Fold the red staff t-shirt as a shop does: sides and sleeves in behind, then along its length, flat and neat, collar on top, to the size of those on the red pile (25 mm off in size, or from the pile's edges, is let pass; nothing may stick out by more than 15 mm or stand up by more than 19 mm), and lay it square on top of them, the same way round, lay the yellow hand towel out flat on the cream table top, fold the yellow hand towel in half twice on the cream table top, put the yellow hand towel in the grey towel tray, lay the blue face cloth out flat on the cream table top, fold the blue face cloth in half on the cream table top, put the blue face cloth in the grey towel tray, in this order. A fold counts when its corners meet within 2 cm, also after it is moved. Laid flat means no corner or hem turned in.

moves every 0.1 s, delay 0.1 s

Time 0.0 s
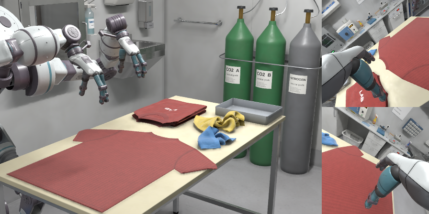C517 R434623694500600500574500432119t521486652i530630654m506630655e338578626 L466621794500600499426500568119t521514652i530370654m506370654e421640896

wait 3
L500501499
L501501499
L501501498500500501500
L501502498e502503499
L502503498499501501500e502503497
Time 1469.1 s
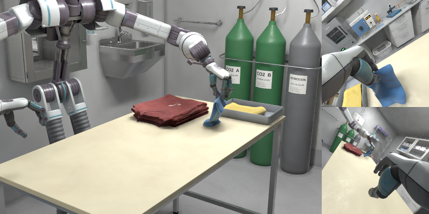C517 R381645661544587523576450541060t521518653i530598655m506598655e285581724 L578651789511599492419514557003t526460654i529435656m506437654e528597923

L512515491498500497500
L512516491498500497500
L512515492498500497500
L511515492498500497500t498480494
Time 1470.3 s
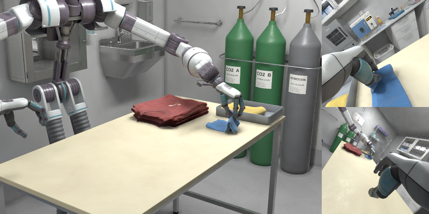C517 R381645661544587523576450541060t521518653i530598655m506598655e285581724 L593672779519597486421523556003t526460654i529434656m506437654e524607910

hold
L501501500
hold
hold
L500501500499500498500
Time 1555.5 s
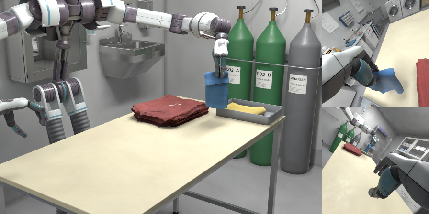C517 R381645661544587523576450541060t521518653i530598655m506598655e285581724 L575624803500600495492505600005t519462654i530438655m506436655e530580932

L513495530500483500500
L513496530500483499500
L513496530500483499500
L512496531501483500500
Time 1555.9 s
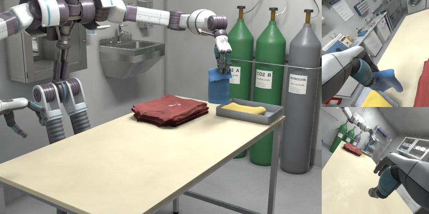C517 R381645661544587523576450541060t521518653i530598655m506598655e285581724 L581622816502600495466506594005t518462653i530438655m506436656e527577945

L511498531501484500500
L511499530500485500500e491489523
L510500530500486500500
L510499530501486500500
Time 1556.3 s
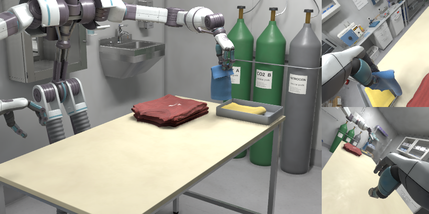C517 R381645661544587523576450541060t521518653i530598655m506598655e285581725 L586621829502600495445505583004t517462653i530438655m506436656e523573956

L509502530501487500500
L509500529500488499500
L508500529500488499500
L506501528500489500500
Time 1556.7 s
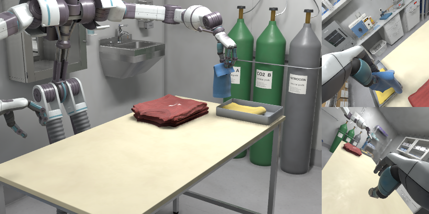C517 R381645661544587523576450541060t521518653i530598655m506598655e286581725 L590621842504600496430505571004t517462653i530439655m506436656e519569965

L504502526501491500500
L502502524501492500500
L499502519500493500500
L496502516500494500500
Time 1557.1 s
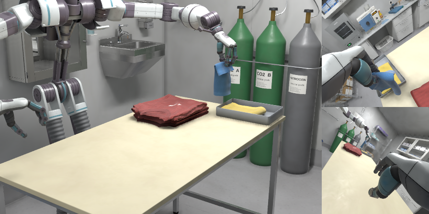C517 R381645661544587523576450541060t521518653i530598655m506598655e285581725 L591622853504600497421505561004t516462653i530439655m506436656e514566972

L492504513501496500500
L490505512501498500500
L488507512500498501500
L488508512500498501500
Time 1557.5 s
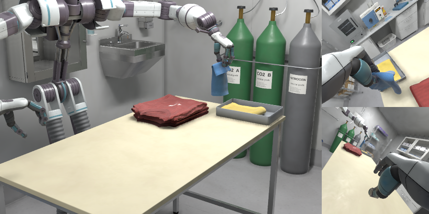C517 R381645661544587523576450541060t521518653i530598655m506598655e286581725 L587624860504600497418505557004t516462653i530439654m506435656e510563979

L490507509
L493505506500499500500
hold
L499501500
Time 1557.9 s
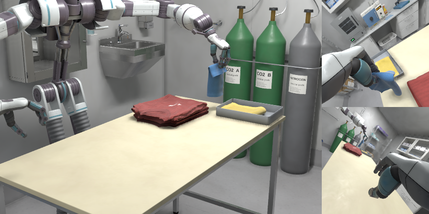C517 R381645661544587523576450541060t521518653i530598655m506598655e286581725 L584626863504600497417505555004t516462653i530439654m506435656e508562981

hold
hold
hold
hold
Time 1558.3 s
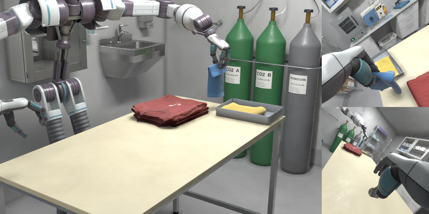C517 R381645661544587523576450541060t521518653i530598655m506598655e286581725 L584626862504600497417505556004t516462653i530439654m506435656e508562981

hold
hold
hold
hold
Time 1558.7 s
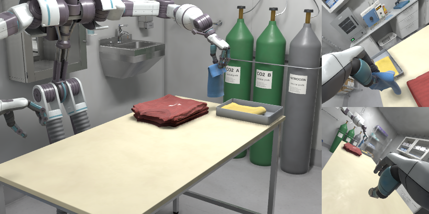C517 R381645661544587523576450541060t521518653i530598655m506598655e286581725 L584626863504600497417505556004t516462653i530439654m506435656e508562981

hold
hold
hold
hold
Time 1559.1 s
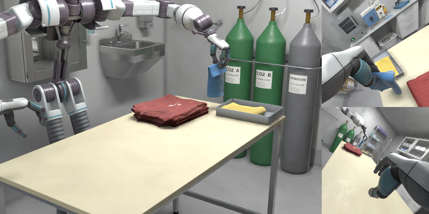C517 R381645661544587523576450541060t521518653i530598655m506598655e286581725 L583626863504600497417505556004t516462653i530439654m506435656e508562981

hold
hold
L500500500500497500500
L501501499500494500500
L502502497500490500500
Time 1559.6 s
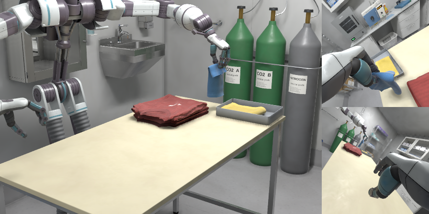C517 R381645661544587523576450541060t521518653i530598655m506598655e286581725 L584626862504600497415505553004t516462653i530439654m506435656e508562981

L503503495500487499500
L504504494500486499500
L504505495500486500500
L503506496501488500500
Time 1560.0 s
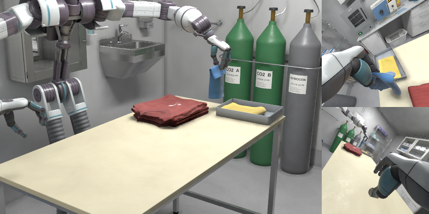C517 R381645661544587523576450541060t521518653i530598655m506598655e286581725 L585628860505600497407505537004t515462653i530439654m506435656e510564978

L503506496501492500500
L503507497500496500500
L502509498
L501512499e502500497
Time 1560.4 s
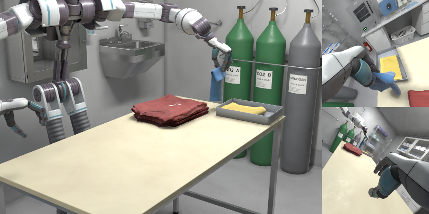C517 R381645661544587523576450541060t521518653i530598655m506598655e286580725 L586631859505600498404505527004t515462653i530439654m506435656e513567974

L501514499
L502513499
L502515499
L502513498
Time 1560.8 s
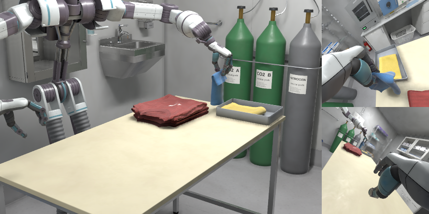C517 R381645661544587523576450541060t521518653i530598655m506598655e286580725 L587637859505600498404505527004t515462653i530439654m506435656e513568973

L503511498
L504507497500500499500
L505505496
L508504494500500499500
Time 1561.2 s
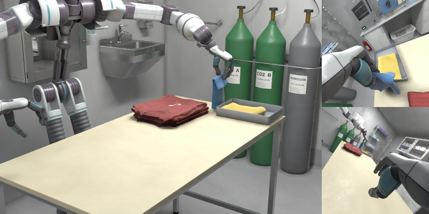C517 R381645661544587523576450541060t521518653i530598655m506598655e286581724 L589641857505600498404506527004t515462653i530439654m506435656e514570971

L510504493500499498500
L510504492499499498500
L510504492499500498500
L510505493499500497500
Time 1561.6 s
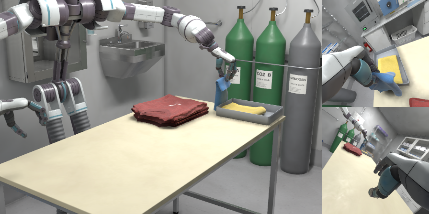C517 R381645661544587523576450541060t521518653i530598655m506598655e286581725 L593643854508600498404508527004t515462653i530439654m506435656e516573968

L509506493
L508506495500500498500
L507507495499500497500
L505509495499500497500
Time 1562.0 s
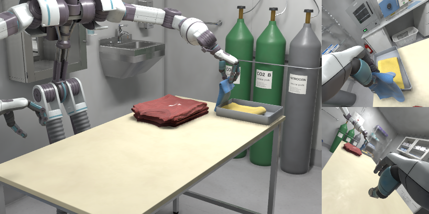C517 R381645661544587523576450541060t521518653i530598655m506598655e286580725 L597646851511599497404512527004t515462653i530439654m506435656e518576965

L505510496499500497500
L505510496499500496500
L505512496499500497500
L504512496499500497500
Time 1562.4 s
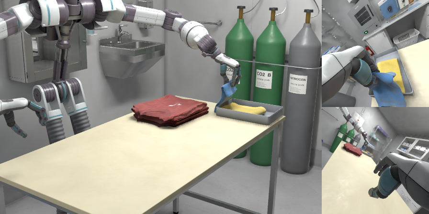C517 R381645661544587523576450541060t521518653i530598655m506598655e286580725 L599650850515599496405516527004t515462653i530439654m506435656e518578963

L504511497499500497500
L504511497499499497500e502503496
L504511497499499497500
L504511497499500496500
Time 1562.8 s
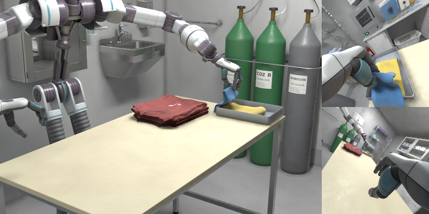C517 R381645661544587523576450541060t521518653i530598655m506598655e285581724 L601655848519598495406520526004t515461653i530439654m506435656e518580961

L503511498499500496500
L502512498499500497500
L503512498499500497500
L503511497499500497500
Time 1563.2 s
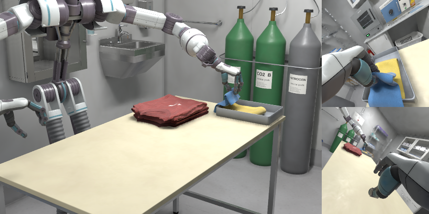C517 R381645661544587523576450541060t521518653i530598655m506598655e285581724 L603660847524597493407525526004t515461653i530439654m506435656e519583960

L503510497499500497500
L503510497499500497500
L504509498499500497500
L504509497499500497500
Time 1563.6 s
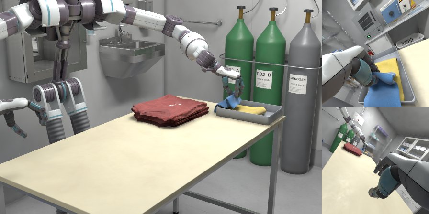C517 R381645661544587523576450541060t521518653i530598655m506598655e285581724 L605665846528596492408530526004t515461653i530439654m506435656e519587958

L504510497499500497500
L504510497499499497500
L504507497
L503505498500500498500
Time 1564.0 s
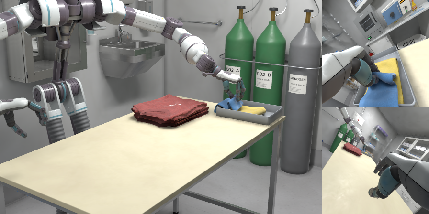C517 R381645661544587523576450541060t521518653i530598655m506598655e285581724 L606668845532594491409533525004t515461653i530439654m506435656e519589957

L502504499
hold
hold
hold
L500500499499500499500
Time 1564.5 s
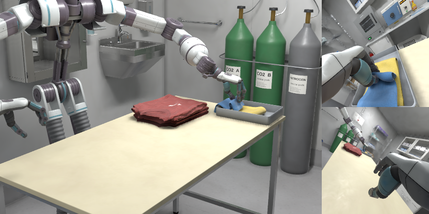C517 R381645661544587523576450541060t521518653i530598655m506598655e285581724 L607669844533594491410534526004t515461653i530439655m506435656e519591956

L502500498
L504500497
L505499496500501499500
L506500496499501498500
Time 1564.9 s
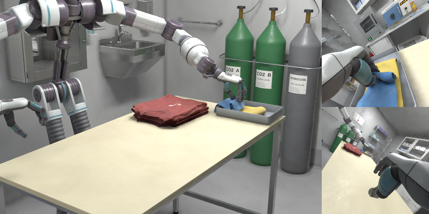C517 R381645661544587523576450541060t521518653i530598655m506598655e285581724 L608669843534594490410535526004t515461653i530439655m506435656e519591955

L507500496499501498500
L507500496
L507499495499501498500e503499495
L506500495e502500495
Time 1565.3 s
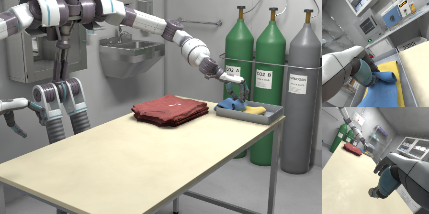C517 R381645661544587523576450541060t521518653i530598655m506598655e285581724 L611669841535593489411537527004t515461653i530439655m506434657e519593953

L505499496499501498500
L504499497
L502501498
hold
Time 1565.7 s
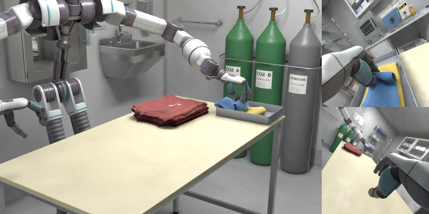C517 R381645661544587523576450541060t521518653i530598655m506598655e285581724 L613669839537592488412539528004t515461653i530438655m506434657e520593951

L501499500
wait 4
Lt507489497i500502499m500501497
Lt506503500i500486502m500486499
Lt506514501i500473500m500480500
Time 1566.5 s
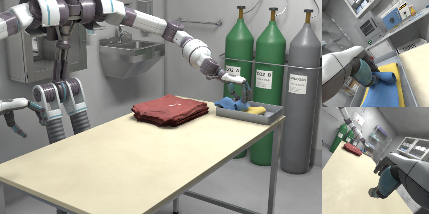C517 R381645661544587523576450541060t521518653i530598655m506598655e285581724 L614669839537592488412539528004t515460653i530438655m506433656e520593951

Lt505516501i499474499m500484499
Lt502512500i500482498m500486499
Lt500504500i500494499m500492499
Li500499500m500496500
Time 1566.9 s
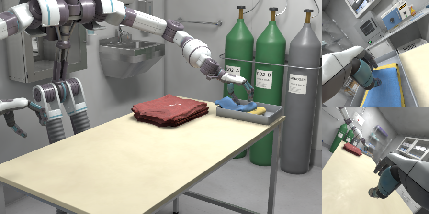C517 R381645661544587523576450541060t521518653i530598655m506598655e285581724 L614669839537592488412539527043t522475653i530410655m506413655e520593951

hold
hold
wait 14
L500497500
L499494501
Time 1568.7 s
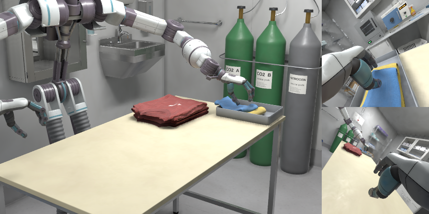C517 R381645661544587523576450541060t521518653i530598655m506598655e285581724 L614669839537592488412539527046t521475653i530409655m506409655e520593951

L499490501500501500500
L498488502
L497486502500501499500
L496485503500502499500
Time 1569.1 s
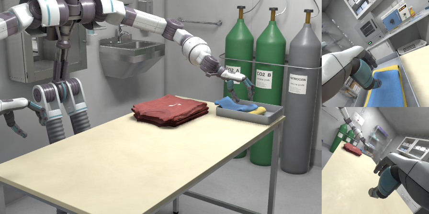C517 R381645661544587523576450541060t521518653i530598655m506598655e285581724 L613663840538592487413540528046t521475653i530409655m506409655e519590954

L496487504
L496489505500502500500
L494492506500503499500
L492493509500503499500
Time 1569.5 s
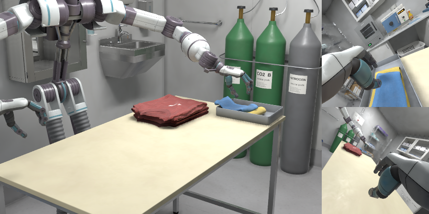C517 R381645661544587523576450541060t521518653i530598655m506598655e285581724 L611659842538591486414541531046t521475653i530409655m506409655e519588957

L488494513500504499500
L485494516500505499500
L483495518499505499500
L483496519499505500500
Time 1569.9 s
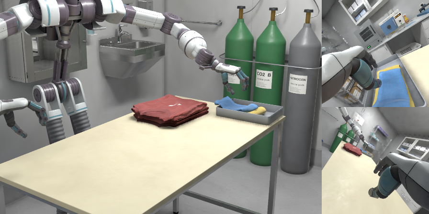C517 R381645661544587523576450541060t521518653i530598655m506598655e285581724 L606656848539591484417542536046t521475653i530409655m506409655e516583964

L484497519499505500500
L485499517499505499500
L487502515499505499500
L488504514500505500500
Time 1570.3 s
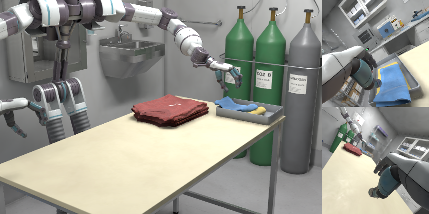C517 R381645661544587523576450541060t521518653i530598655m506598655e285581724 L599655855539590480421544542046t521475653i530409655m506409655e511577974

L488506515500505500500
L488508515499505499500
L488510514499505499500
L489511513499505499500
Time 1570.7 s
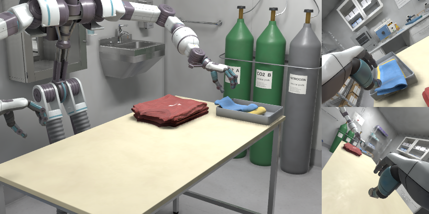C517 R381645661544587523576450541060t521518653i530598655m506598655e285581724 L593658861539589476425546547046t521475653i530409655m506409655e508573980

L491510511499504500500
L492510509500503500500
L494507507500502500500
L496505505500502500500
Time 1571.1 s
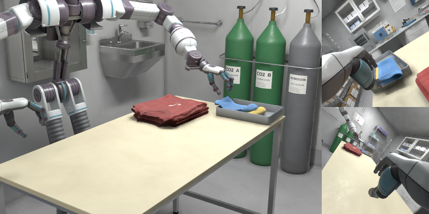C517 R381645661544587523576450541060t521518653i530598655m506598655e285581725 L589662866538589474428546551046t521475653i530409655m506409655e505570983

hold
hold
hold
L500501499t500503500i500497500m500497500
L500502499499499499500t500506500i500494500m500494500
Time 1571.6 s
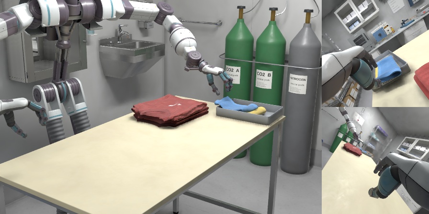C517 R381645661544587523576450541060t521518653i530598655m506598655e285581724 L589663866538589473428547552046t521475653i530408655m506409655e505570984

L500503498t500507500i500493500m500493500
L500504498499499499500
L500505497t500503500
L499505497499499499500
